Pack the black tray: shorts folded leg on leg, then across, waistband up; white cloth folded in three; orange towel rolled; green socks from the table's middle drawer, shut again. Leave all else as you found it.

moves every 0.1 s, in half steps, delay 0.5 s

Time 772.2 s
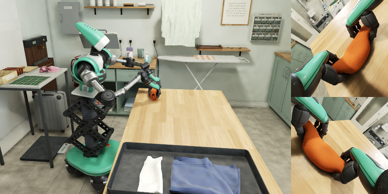C522 R519683703500600505597499523026t516517624i521557624m504559624r487555622l472557610e436663642 L522683741499600495412501547030t516477625i521433625m504432625r488437622l472436609e463644831

R498498498t499504500i500495500m500496500 L500498500
R498496498i500495499m500496500 L500496500
Rt500505500i500495499m500496500
R500498500t500506500i500495499m500496500
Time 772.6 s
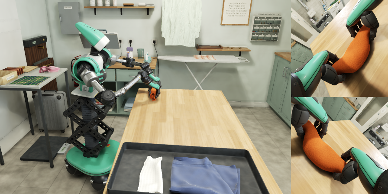C522 R519682703500600505597499523023t516516624i521554625m504554625r487549622l473551610e436663642 L521682741499600495412501547030t515477625i521433625m504432625r488437622l472437609e463644831

R500498500i500495498m500496499 L500498500
R500496500t500507500m500496499 L500496500
hold
hold
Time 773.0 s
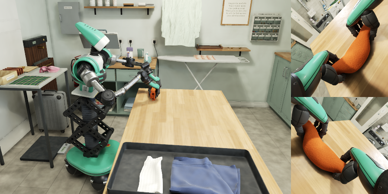C522 R519682703500600505597499523020t515516625i521551626m504551626r487548622l472549610e436663642 L522682741499600495412501547030t515477625i521433625m504432625r488438622l472437609e463644831

R500500500t499507499m501497499
Rt499508499
hold
R500494500 L498494500
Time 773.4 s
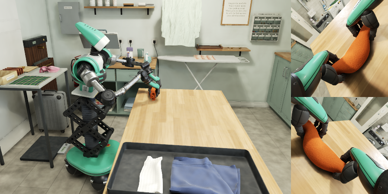C522 R519681703500600505597499523018t516517625i522550625m503549626r487548622l472549610e436663642 L522681741499600495412501547030t515477625i521433625m504432625r488438622l472437609e463644831

R498486500500500498500 L498486502500498500500
R498474500500502496500 L500474502500498498500
R496464498498502496500 L500464502500498496500
R496456498498502496500i499496499 L498456502500496494500
R496454498500502494500 L498454502500496494500
R496454498500504494500 L500454502500496496500
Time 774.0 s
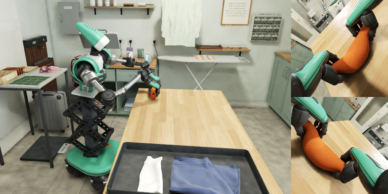C522 R519680703500600505597499523017t515518625i522550625m504549627r487548622l472549610e436662642 L521680741499600495412501547030t515477625i521433625m504432625r488438622l472437609e464644831

R496454498498504496500 L500456502500498496500
R496456498498502496500 L500456502500498496500
R496456498500502496500 L498456502500498496500
R496462498500502496500 L498460502500498496500e504480500
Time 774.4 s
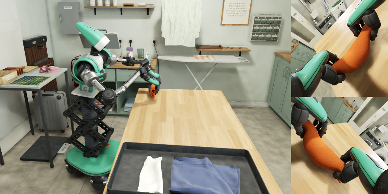C522 R519672703503600504597496522017t515518625i521551626m504549627r487548622l472549610e438660642 L521672742503600495411505544029t515477625i521433625m504432625r488438622l472437609e464641832

R498470500500502496500 L500468502500498496500e502482500
R498480500 L500482502
hold
L500498500
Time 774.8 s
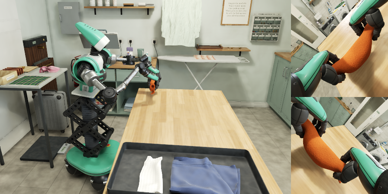C522 R518663702507600504598493520017t515518625i521550626m504549627r487548622l472549610e440657641 L522663742505600495410507543029t515477625i521433625m504432625r488438622l472437609e465638831

hold
Li500501500m500501500
hold
Lt500498500 B500498500
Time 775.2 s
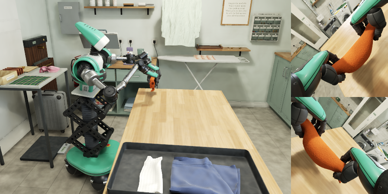C522 R518659702509600503598491519017t515518625i521550626m504549627r487548622l472549610e440656642 L522659742507600495410509542029t515477625i521433625m504432625r488438622l472437609e465636831

B500494500
Li500502500r500502500 B500490500
Lt500498500l500501500 B500486500
Lm500501500 B500482500
Lt500497500r500502499 B500477500
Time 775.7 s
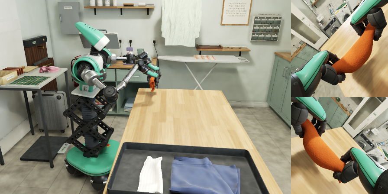C522 R518659702508600503598491519017t515518625i521550626m504549627r487548622l472549610e440656641 L522659742507600495410509542029t515477625i521433626m504433625r488438622l472437609e465636831

Li500502500l501501500 B499473500
Lm500501500 B499469500
Lt499497499i500503499r500502500l500501500 B500466500
Lt499496499m500502500r500503500l500501500 B500462500
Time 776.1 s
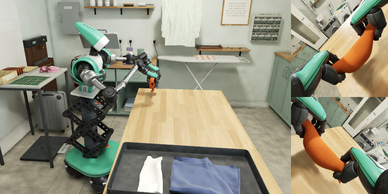C522 R517659697508600503598491519017t515518625i521550626m504549627r487548622l472549610e440656636 L521659737507600495410509542028t516476625i521434626m504434625r488439622l472438609e464636826

Ll500501500 B500458501
B500454501
B500451500
B499448500
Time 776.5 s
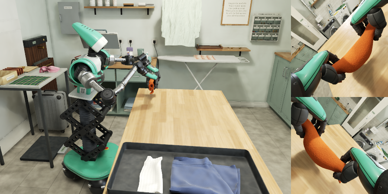C522 R515659685509600503598491519017t515518625i521550626m504549627r487548622l472549610e438656624 L519659725507600495410509542026t516476625i521435626m504435625r487439622l473439609e463636814

B499445500
B499442500
B499439500
B500437501
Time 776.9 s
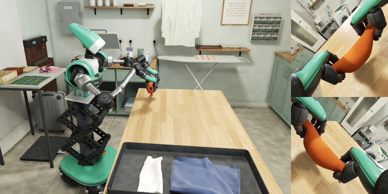C522 R513659667508600503598491519017t515518625i521550626m504549627r487548622l472549610e436656606 L517659707507600495410509542024t515475625i521436625m504436625r487440622l473440609e460636796

B500435501
B500433500
B499431500
B499429500
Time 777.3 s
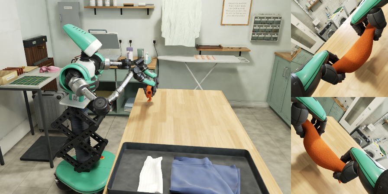C522 R510659644508600503598491519017t515518625i521550626m504549627r487548622l472549610e432656583 L514659684507600495410509542024t515475625i521436625m504436625r487440622l473440609e457636773

B499428500
B500427500
B500427501
B499426501
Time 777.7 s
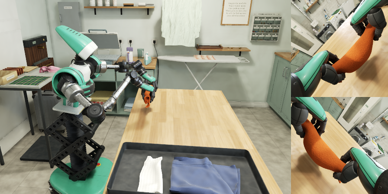C522 R506659617508600503598491519017t515518625i521550626m504549627r487548622l472549610e429656556 L510659657507600495410509542024t515475625i521436625m504436625r487440622l473440609e453636746

B499426500
B499426500
B500426500
B499427500
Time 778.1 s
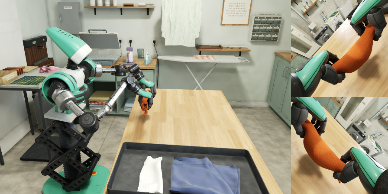C522 R502659588508600503598491519017t515518625i521550626m504549627r487548622l472549610e425656527 L506659628507600495410509542024t515475625i521436625m504436625r487440622l473440609e449636717

B499428500
B499429501
B500429501
B500431500
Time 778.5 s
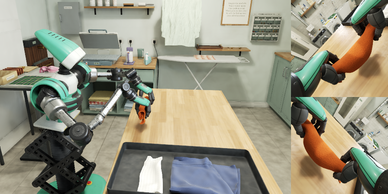C522 R498659558508600503598491519017t515518625i521550626m504549627r487548622l472549610e421656498 L502659598507600495410509542024t515475625i521436625m504436625r487440622l473440609e445636687

B500433500
B499435500
B499437501
B499439500
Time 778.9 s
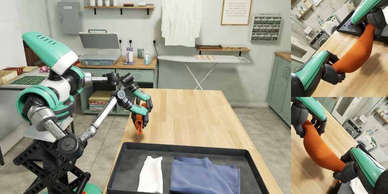C522 R494659530508600503598491519017t515518625i521550626m504549627r487548622l472549610e417656469 L498659570507600495410509542024t515475625i521436625m504436625r487440622l473440609e441636659

B500442500
B500445500
B500448501
B499451500
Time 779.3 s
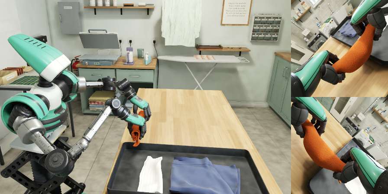C522 R491659503508600504598491519017t515518625i521550626m504549627r487548622l472549610e414656442 L495659543507600495410509542024t515475625i521436625m504436625r487440622l473440609e438636632

B499454500
B499458500
B500461501
B500465500
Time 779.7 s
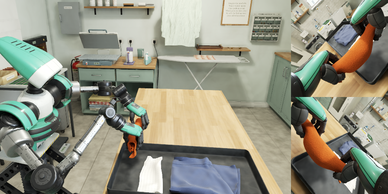C522 R488659483508600504598491520017t515518625i521550626m504549627r487548622l472549610e412656425 L492659523507600495410509542024t515475625i521436625m504436625r487440622l473440609e435636615

B500469500
B500474500
B500478500
B500482500
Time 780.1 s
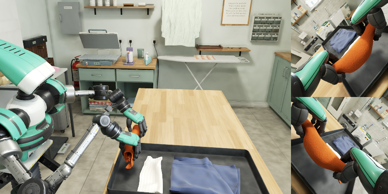C522 R485659463508600504598491520017t515518625i521550626m504549627r487548622l472549610e409656402 L489659503507600495409509542024t515475625i521436625m504436625r487440622l473440609e432636592

B500485500
B500490500
B500494500
hold
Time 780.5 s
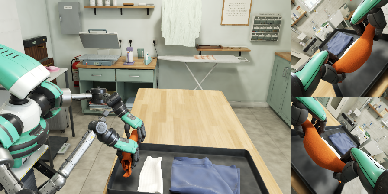C522 R484659452508600504598491520017t515518625i521550626m504549627r487548622l472549610e407656391 L488659492507600495409509542024t515475625i521436625m504436625r487440622l473440609e431636581

hold
hold
hold
hold
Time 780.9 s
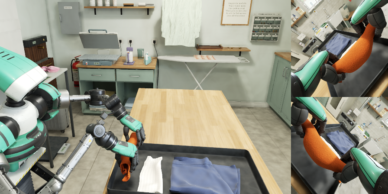C522 R484659447508600504598491520017t515518625i521550626m504549627r487548622l472549610e407656387 L487659487507600495409509542024t515475625i521436625m504436625r487440622l473440609e430636577

R496504502 L496504502
R490512506 L492512506
R486520508500500502500 L490520510500500502500
R486524510500502502500 L488524510
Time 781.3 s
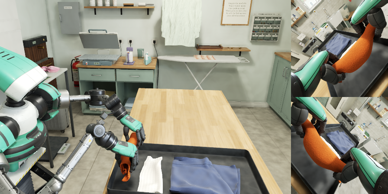C522 R484659448508600503598491520017t515518625i521550626m504549627r487548622l472549610e407656387 L488659488507600495409509542024t515475625i521436625m504436625r487440622l473440609e430636577

R486526508500502504500 L490526510500502504500
R488528508 L490528508
R490528506 L492528506
R492528504500502502500 L494528506500500502500
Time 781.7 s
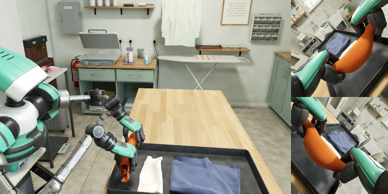C522 R483661449508600503598491520017t515518625i521550626m504549627r487548622l472549610e406656387 L487661488507600495409509542024t515475625i521436625m504436625r487440622l473440609e430636577

R496530502500502504500 L498528504500500504500
R500530500500500504500 L500530502502500504500
R502530500500500506500 L502532500502500506500
R502530498502500506500 L502530500
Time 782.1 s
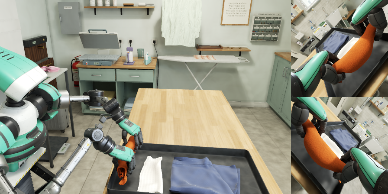C522 R480666450506600504598493519017t515518625i521550626m504549627r487548622l472549610e405659387 L485666490505600495410507542024t515475625i521436625m504436625r487440622l473440609e428638580

R504530500502500506500 L504528500500500506500
R506528498500500506500 L506528500500500506500
R508522498500500506500 L508522498500500506500
R506516498 L508516500500500504500
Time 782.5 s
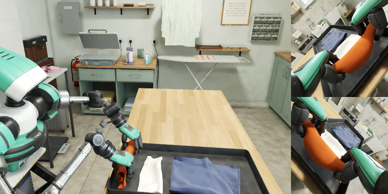C522 R479672451504600504598495518017t515518625i521550626m504549627r487548622l472549610e403661387 L484672491503600496410504542024t515475625i521436625m504436625r487441622l473440609e427641581

R504508500 L504508500
hold
hold
hold
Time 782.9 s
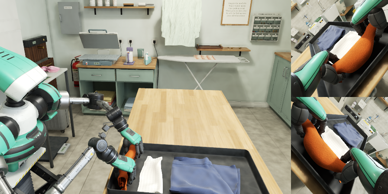C522 R481679451499600504598500518016t515518625i521550626m504549627r487548622l472549610e403663388 L485679491498600496410500543024t515475625i521436625m504436625r487441622l473440609e427643579

hold
Rt500505499i500501500m500501499r500503500l499504501 Lt500499500i500499501m500498500r500498500l500498501
Rt500498500i501517503m499517501r499515502l496515503 Lt500508500i500489501m500488501r500487501l499490502
Rt500490500i500533502m500534501r500535501l497533501 Lt500517500i500479500m500483500r500480501l499476501
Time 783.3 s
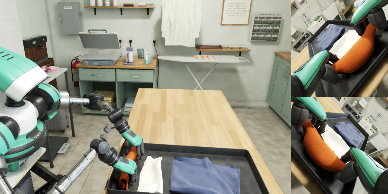C522 R481680451499600505598501518016t515518625i521550625m504549627r487548622l472549610e403663388 L486680491497600496410499543024t515475625i521436625m504436625r487441622l473440609e427644579

Rt500487500i500536500m500535499r500532500l502535498 Lt499519500i499478500m500479500r500478500l500475499
Ri499525497r501525498l502523497 Li499485499m500485499
Ri500512497m500510498r501512498l502510498 Lr500489498l501491497
Rl502504499
Rl502504499
hold
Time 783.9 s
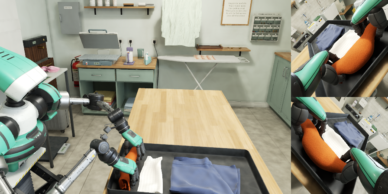C522 R481680451499600505598501518045t515512625i522571629m503573628r486572624l468572612e403663388 L486680491497600496409499542049t515486625i522421626m504423626r487425623l471422612e427644579

L500498500
R498500500
hold
R498498500
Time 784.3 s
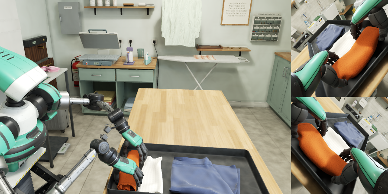C522 R481680451498600505598501518070t514504625i521589625m504589626r487589622l471589609e403663388 L486680491497600496409499542070t515496625i521410625m504411625r487412622l473411609e427644579

L498498500
hold
hold
hold
R498498500 L498498500
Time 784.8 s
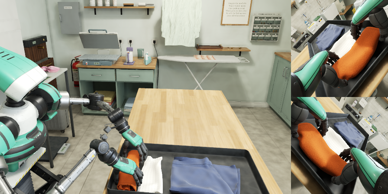C522 R481680451498600505598501518070t514504625i521589625m504589626r487589622l473591609e402663388 L486680491497600496409499543070t515496625i521410625m504411625r487411621l473412609e427644579

R498496500 L498496500
R498496500500500498500 L498496500500500498500
R500496500 L500496500
R500496500500500498500 L498496500500500498500
R500496500
R498496500500500498500 L500496500500500498500
R498496500 L500496500
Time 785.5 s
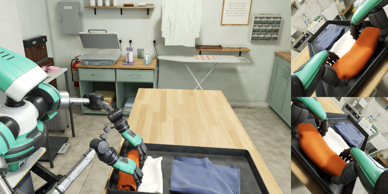C522 R481679451499600505598501518070t514504625i521589625m504589626r487589622l473591609e402663388 L485679491497600496409499542070t515496625i521410625m504411625r487411621l473412609e427643579

R498496500500500498500 L500494500500500498500
R500496500 L498496502500500498500
R500496500500500498500 L498496502
L498498500500500498500
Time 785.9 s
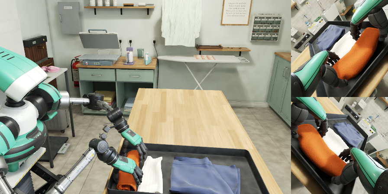C522 R481679451500600505598499518070t514504625i521589625m504589626r487589622l473591609e402663388 L485679491498600496409500542070t515496625i521410625m504411625r487411621l473412609e427643579

R498498500 L500498500
hold
hold
hold
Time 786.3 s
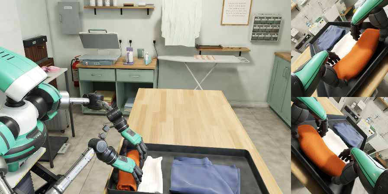C522 R481678451501600505598498518070t514504625i521589625m504589626r487589622l473591609e402663387 L485678491500600496409502542070t515496625i521410625m504411625r487411621l473412609e427643580

hold
R500486500 L500486500
R500472500 L498472500e504484500
R498458500 L498458500e506478500
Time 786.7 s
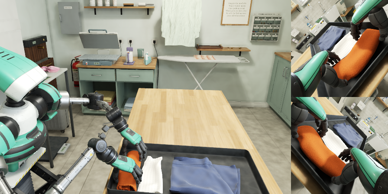C522 R481678451502600505598498518070t514504625i521589625m504589626r487589622l473591609e402663387 L485678491501600496410502542070t515496625i521410625m504411625r487410621l473412609e427643580

R496454500 L498454500
R496452500500504496500 L496452502498498492500
R494454498498506490500 L494454508496496486500
R492456494498506488500 L492456516494494480500
R488458492500506488500 L490458520494494480500
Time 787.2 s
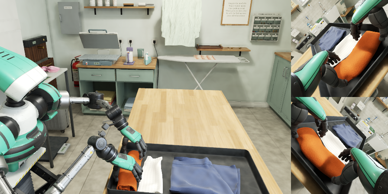C522 R481673451502600505598498518070t514504625i521589625m504589626r487589622l473590609e403661387 L485673491501600496409502542070t515496625i521410625m504411625r487410621l473412609e427641580

R486460488500506488500 L491462526494492480500
R486464484500508488500 L493464532496492480500
R484466482498508488500 L491466540496494480500
R482470482498506488500 L491470542496494480500
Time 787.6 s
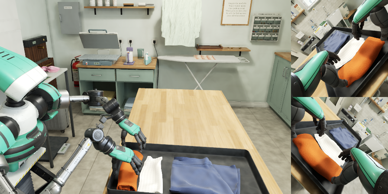C522 R480664450507600504599492515070t514504625i521589625m504589626r487589622l473590609e405659387 L485664492509599493409511540070t515496625i521410625m504411625r487410621l473412609e426638582

R484476484500504492500 L491480536496494484500
R490486488500504494500 L493486526496496490500
R496494492 L496492514
L500498504500500498500
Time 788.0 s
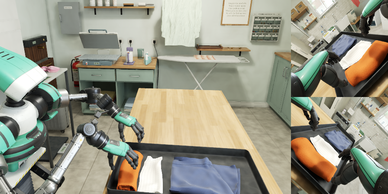C522 R477657447516599503598484510070t514504625i521589625m504589626r487589622l473590609e404658384 L484656498524597490410526535070t515496625i521410625m504411625r487410621l473412609e420637589

hold
hold
hold
B499501500
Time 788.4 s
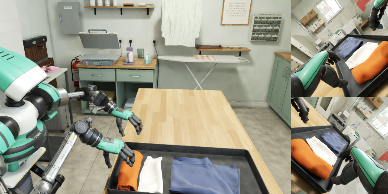C522 R475653445521598502597479507070t514504625i521589625m504589626r487589622l473590609e402657382 L482653504532594488411534531070t515496625i521410625m504411625r487410621l473412609e414636595

B497505500
B494510501
B491516501
B488522501
B485527501
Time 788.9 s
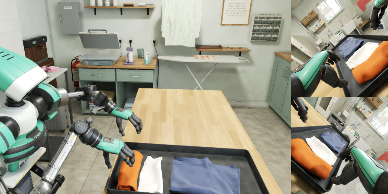C522 R475653445521598502598479507070t514504625i521589625m504589626r487589622l473590609e402657382 L482653504533594489412534532070t515496625i521410625m504411625r487410621l473412609e414636595

R498498504 B483532502
B480536502
B478540502
B475543503
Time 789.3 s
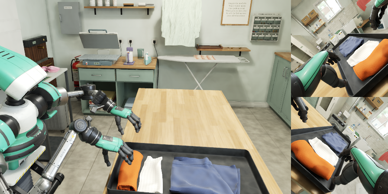C522 R472653451521598502598479508070t514504625i521589625m504589626r487589622l473590609e399657389 L480653510532594489411534531070t515496625i521410625m504411625r487410621l473412609e411636601

B474547503
B473549503
B473550503
B472551503
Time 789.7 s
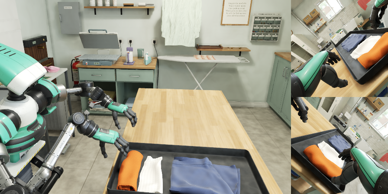C522 R467653467521598502597479508070t514504625i521589625m504589626r487589622l473590609e394657404 L474653526532594489411534531070t515496625i521410625m504411625r487410621l473412609e404636617

B471551503
B471551503
B472550503
B474548502
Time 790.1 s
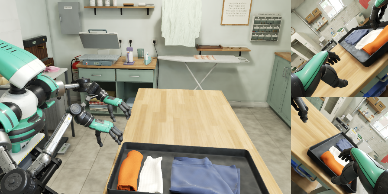C522 R459653486521598502597479509070t514504625i521589625m504589626r487589622l473590609e388657419 L466653545533594489411534530070t515496625i521410625m504411625r487410621l473412609e398636632

B475545502
B477542502
B479538503
B481534502
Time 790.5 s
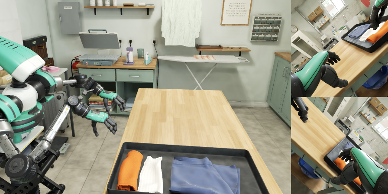C522 R449653512521598502597479510070t514504625i521589625m504589626r487589622l473590609e378657447 L455653571533594489411535529070t515496625i521410625m504411625r487410621l473412609e385636660

B483530502
B486525501
B490519501
B493513501
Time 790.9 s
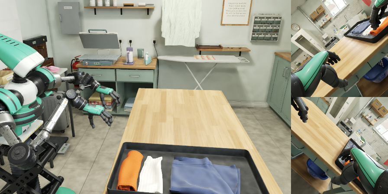C522 R441653531521598502597479510070t514504625i521589625m504589626r487589622l473590609e371657466 L447653590533594490411535529070t515496625i521410625m504411625r487410621l473412609e376636679

B496508501
hold
hold
hold
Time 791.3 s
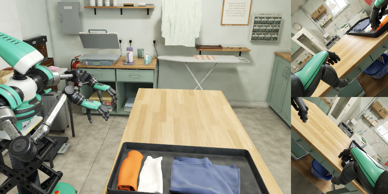C522 R436653542521598502597479511070t514504625i521589625m504589626r487589622l473590609e366657477 L442653602533594490411535528070t515496625i521410625m504411625r487410621l473412609e371636690

L498512496498498494500t500497499i500506500m500505500r500506500l499502500
L498528494498496488500t500491499i500511500m500511500r500511500l499508500
L496546490496492482500t500489500i500513500m500512500r500512500l500508499
L496556486494490478500t500488500i500512500m500512500r500511500
